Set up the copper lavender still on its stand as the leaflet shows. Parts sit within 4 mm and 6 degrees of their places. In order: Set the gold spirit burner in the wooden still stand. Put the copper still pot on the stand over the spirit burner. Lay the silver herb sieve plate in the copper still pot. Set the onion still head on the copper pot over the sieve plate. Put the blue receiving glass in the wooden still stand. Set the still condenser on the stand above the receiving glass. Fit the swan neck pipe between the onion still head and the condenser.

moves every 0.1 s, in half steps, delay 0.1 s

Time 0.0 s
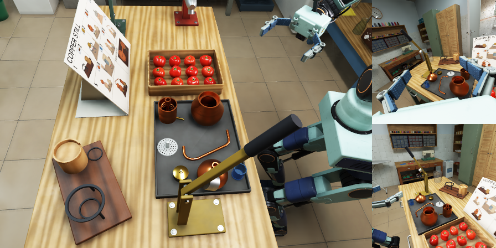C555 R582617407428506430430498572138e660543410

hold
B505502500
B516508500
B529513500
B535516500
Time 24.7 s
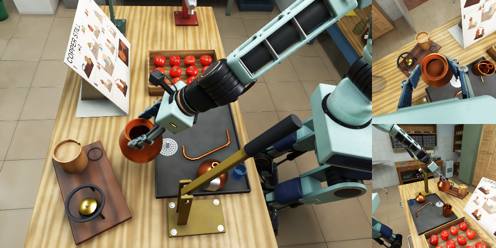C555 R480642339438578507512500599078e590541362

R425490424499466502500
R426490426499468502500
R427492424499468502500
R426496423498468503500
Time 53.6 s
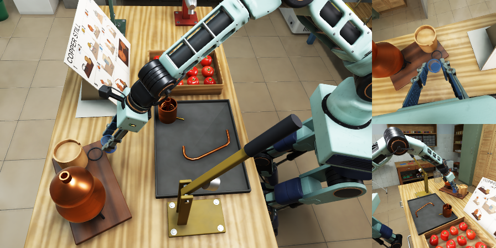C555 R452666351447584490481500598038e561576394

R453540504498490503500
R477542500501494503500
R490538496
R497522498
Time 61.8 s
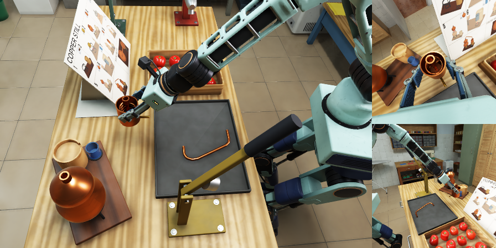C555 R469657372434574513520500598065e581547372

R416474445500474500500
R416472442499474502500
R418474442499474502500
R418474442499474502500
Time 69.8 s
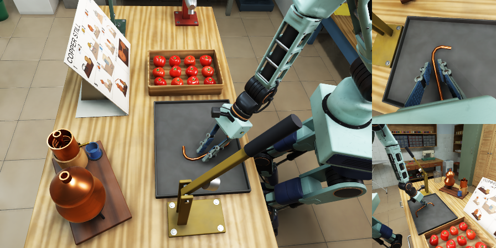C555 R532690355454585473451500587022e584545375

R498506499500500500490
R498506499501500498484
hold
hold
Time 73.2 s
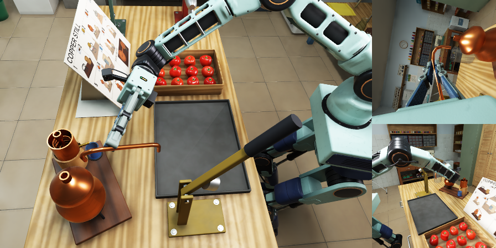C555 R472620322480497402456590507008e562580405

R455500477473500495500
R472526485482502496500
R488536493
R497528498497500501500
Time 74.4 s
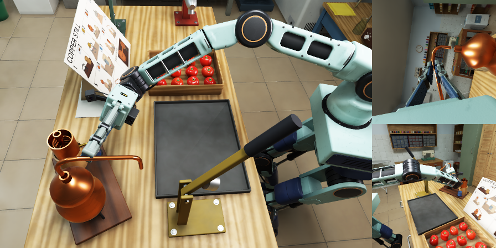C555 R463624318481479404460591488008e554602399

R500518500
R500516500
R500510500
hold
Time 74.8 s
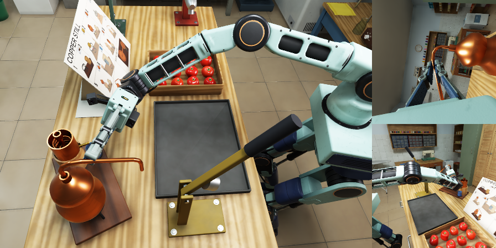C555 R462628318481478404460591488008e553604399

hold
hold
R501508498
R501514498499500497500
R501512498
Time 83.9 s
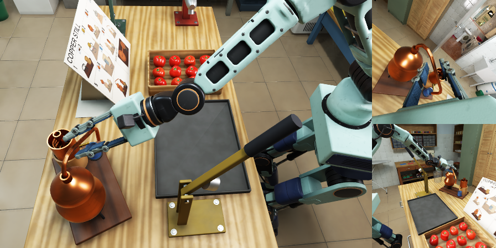C555 R452633326413546483452428551036e578550369

hold
hold
hold
hold
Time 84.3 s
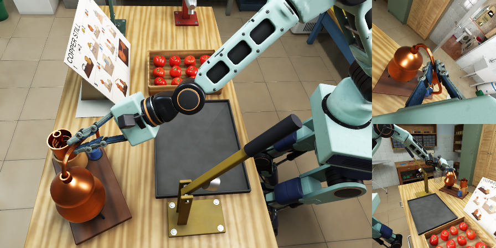C555 R452633326413546483452428551008e578550369

hold
hold
hold
R498498499504498498500
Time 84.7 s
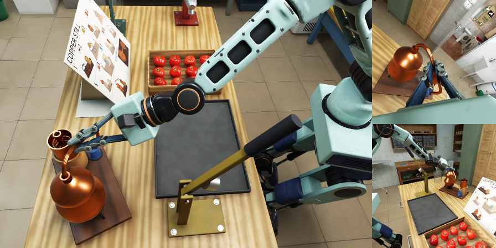C555 R452633326413546483453428551008e578550369

R497494498507496497500
R496492500507496497500
R496490500507496497500
R496488500507494497500
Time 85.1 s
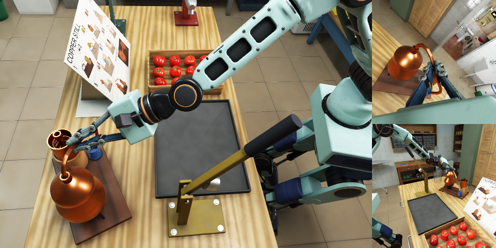C555 R451632326414548482450427547008e579550367

R497488498507494497500
R496488500506494499500
R494490499504492498500
R491488499504488498500
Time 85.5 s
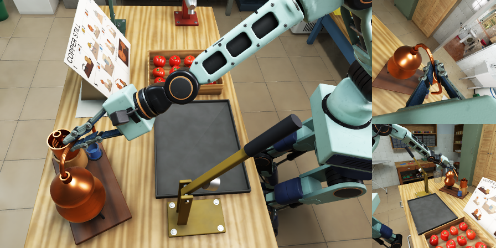C555 R450630326416551480446426541008e580549364

R490486501504486498500
R491484499503484499500
R489484498503484499500
R488484500503484499500
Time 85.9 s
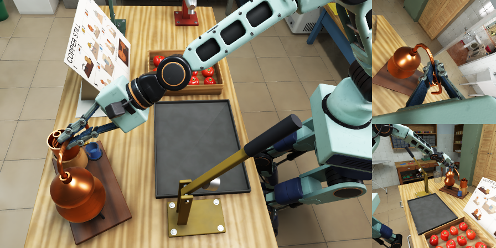C555 R448626326420553472440426532008e578550370

R488484500503484499500
R488488500500482500500
R487492499500480500500
R484492499500478500500
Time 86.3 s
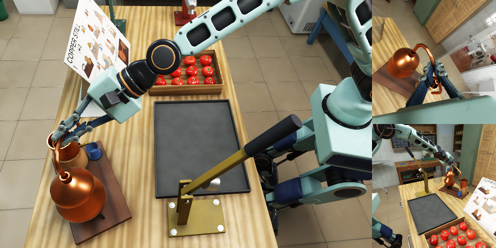C555 R446624325424554464437426523008e576552376

R485492498500476500500
R485496498499476502500
R486500496499478502500
R486502496499480502500
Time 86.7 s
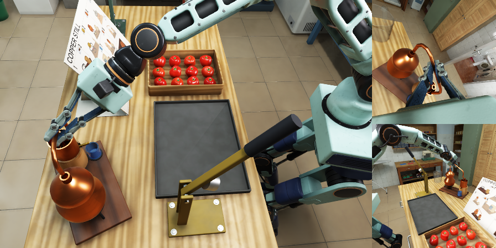C555 R442622325432554449434426510008e570560386

R488502497500480500500
R489504495498482499500
R490504496498486499500
hold
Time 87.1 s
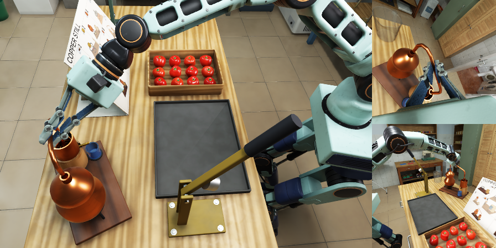C555 R440623324439554441432426503008e566566388

hold
hold
R500498500502500501500
hold
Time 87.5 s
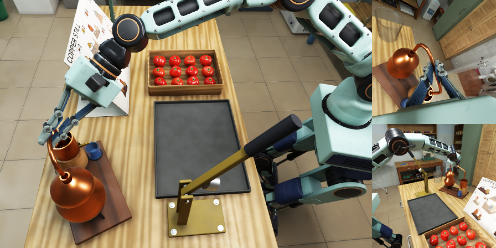C555 R440623324440554440433426501008e564568389

hold
R500500500
hold
R500502500
R500508500498498499500
R500514500
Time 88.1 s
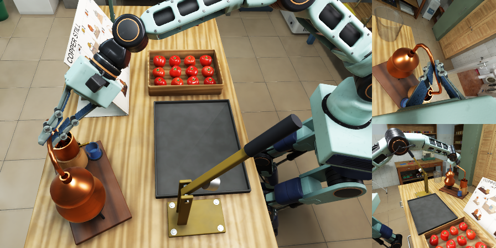C555 R440624324441554440432426501008e564568389

R499516502
R500516500
R501516498
R501516498
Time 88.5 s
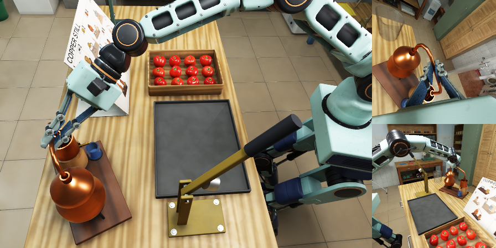C555 R439627324441553440432426501008e563570390

hold
R500502500
hold
hold
R500508500501498498500
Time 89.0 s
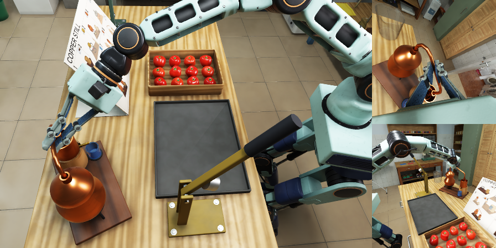C555 R440629324441553440432426501008e563570390

R500516500
hold
R500504500
hold
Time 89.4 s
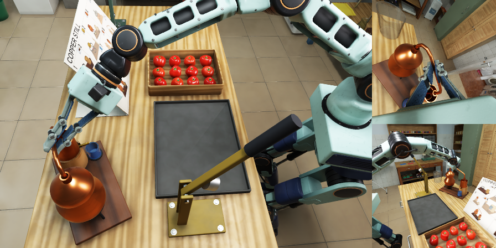C555 R439631324442554439432427500008e562572390

hold
R500502500501500498514
hold
R498500499500500500500
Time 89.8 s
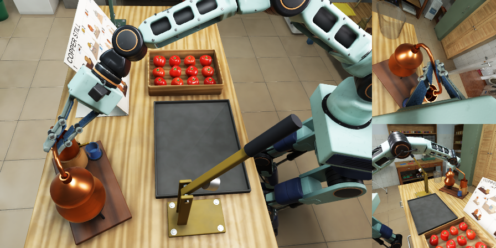C555 R440631324442555440431427500015e562572390

R500500500
R506494506
R515484517
R527472529
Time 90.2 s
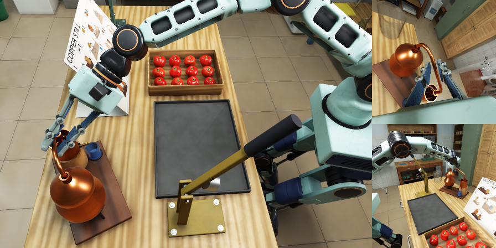C555 R440630325442555440431427500022e563571390

R534462536
R535450538
R533434535
R529426530
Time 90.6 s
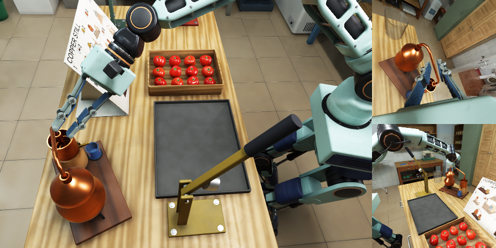C555 R448619333442554440432427500022e572560397

R527422529
R523432524
R517448518
R510468511
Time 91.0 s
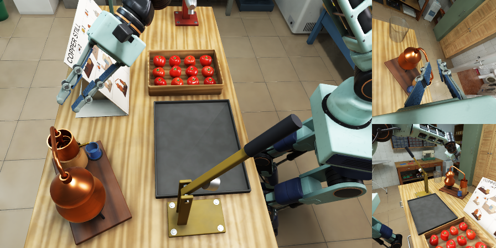C555 R454604338442555440432427500022e579552397

hold
hold
hold
R500500500
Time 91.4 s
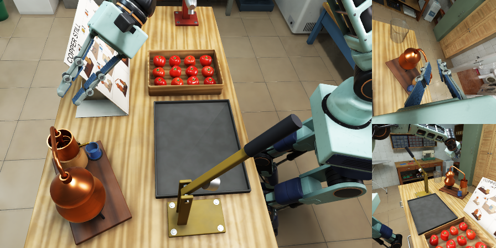C555 R454602339442555440432427500022e580551397

hold
hold
R500500500
hold
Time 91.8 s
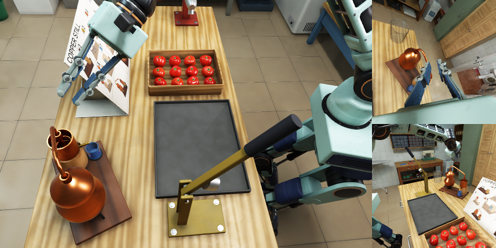C555 R454602339442555440432427500022e580551397

hold
hold
hold
hold
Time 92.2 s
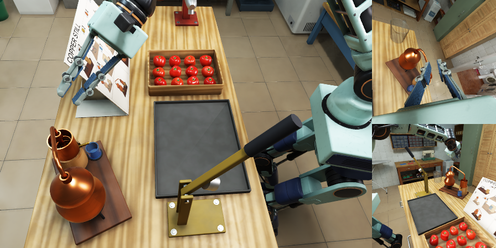C555 R454602339442555440432427500022e580551397

done
